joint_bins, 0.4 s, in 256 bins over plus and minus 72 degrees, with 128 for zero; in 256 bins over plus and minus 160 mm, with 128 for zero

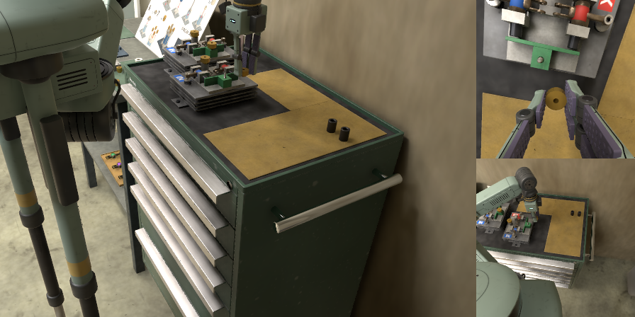R joints -54 120 64 108 53 102 -156, 606 -73 114, 1 0 -100, 100 2 1, 23. Torso joints 617. Base. Camera -111 -817 545, 57 60 -56, 74 -67 5

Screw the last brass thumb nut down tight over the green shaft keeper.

113 129 123 134 124 128 115 26 128 128 128 128
